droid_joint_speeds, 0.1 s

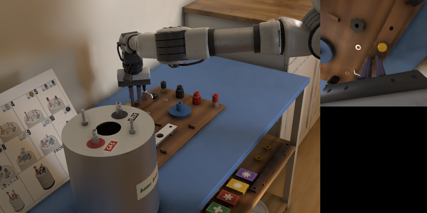R joints -21 86 108 70 87 72 13, 837 -138 42, 0 0 -100, 88 47 0, 12. Torso joints 630. Base. Camera 215 1001 776, 36 -78 -51, -92 -39 -5

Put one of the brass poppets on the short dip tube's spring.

[-0.12, 0.19, -0.09, 0.22, -0.09, 0.13, -0.06, 1.00, 0.000, 0.000, 0.000, 0.00]
